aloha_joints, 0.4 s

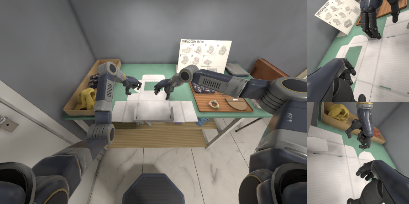R joints 32 93 -99 79 100 -43 -9, 578 -55 114, 2 3 -100, 61 79 3, 61, tips 16 12 125, 21 87 126, 4 89 125, -13 89 122, -27 89 109. L joints 3 52 -4 66 29 -91 -40, 629 129 98, 0 0 -100, -68 73 0, 32, tips 16 -14 111, 16 -79 109, 6 -43 74, -10 -41 67, -22 -39 60. Torso joints 506. Base. Head 0 49. Camera 112 0 585, 66 0 -75, 0 -100 0
[0.061, 0.914, -0.066, 1.151, 0.511, -1.585, -0.698, 0.33, 0.016, -0.014, 0.111, 0.016, -0.079, 0.109, 0.006, -0.043, 0.074, -0.010, -0.041, 0.067, -0.022, -0.039, 0.060, 0.564, 1.617, -1.729, 1.380, 1.748, -0.749, -0.164, 0.64, 0.016, 0.012, 0.125, 0.021, 0.087, 0.126, 0.004, 0.089, 0.125, -0.013, 0.089, 0.122, -0.027, 0.089, 0.109, 0.506, 0.000, 0.000, 0.000, 0.001, 0.849]

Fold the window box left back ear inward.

[0.098, 0.982, -0.031, 0.902, 0.510, -1.445, -0.832, 0.28, 0.016, -0.017, 0.108, 0.016, -0.077, 0.108, 0.006, -0.043, 0.073, -0.010, -0.041, 0.065, -0.022, -0.039, 0.059, 0.507, 1.553, -1.867, 1.453, 1.601, -0.631, -0.020, 0.69, 0.015, 0.006, 0.125, 0.021, 0.088, 0.126, 0.004, 0.088, 0.125, -0.013, 0.088, 0.122, -0.028, 0.090, 0.109, 0.503, 0.000, 0.000, 0.000, 0.000, 0.849]
